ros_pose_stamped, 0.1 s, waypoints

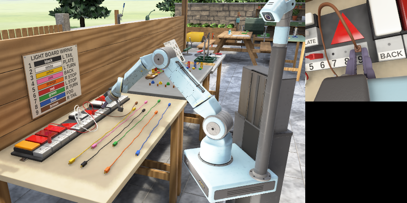R 547 -497 895, 56 -40 -73, -57 -82 1, 12. Base. Camera 631 1047 1460, -23 -91 -33, -97 24 0
pose: {position: {x: 0.5472, y: -0.4973, z: 0.8947}, orientation: {x: 0.887, y: -0.278, z: 0.350, w: 0.116}}
gripper: {position: 0.0115}
base: {forward: 0.0000, left: 0.0000, turn_left: 0.000}

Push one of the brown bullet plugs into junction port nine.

pose: {position: {x: 0.5472, y: -0.4963, z: 0.8958}, orientation: {x: 0.889, y: -0.278, z: 0.347, w: 0.112}}
gripper: {position: 0.0217}
base: {forward: 0.0001, left: -0.0001, turn_left: 0.000}
